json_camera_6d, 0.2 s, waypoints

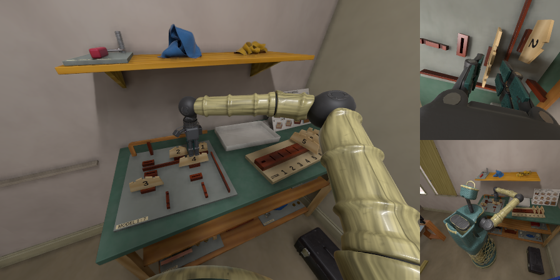R -87 51 714, 0 81 58, -30 -55 78, 36. Base. Head 1 36. Camera 1484, 0 -81 -58
{"arm": {"position": [-0.087, 0.051, 0.714], "rotation": [-0.954, 0.173, -0.244, -0.299, -0.554, 0.777], "gripper": 0.036}, "base": [0.000, 0.000, 0.000], "head": [0.021, 0.621]}

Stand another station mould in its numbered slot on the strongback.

{"arm": {"position": [-0.088, 0.054, 0.717], "rotation": [-0.954, 0.173, -0.244, -0.299, -0.554, 0.777], "gripper": 0.036}, "base": [0.000, 0.000, 0.000], "head": [0.020, 0.621]}
